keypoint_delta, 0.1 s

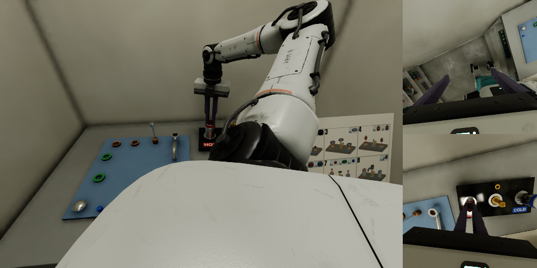R 39 393 636, -1 100 2, 97 1 -26, 15. L -278 14 -237, 0 100 0, 18 0 98, 128. Base. Head -79 37. Camera 1391, 0 59 80, 100 0 0

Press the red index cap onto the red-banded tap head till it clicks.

R500511501516500492488500500 L500499504500500499500499499 B500500500
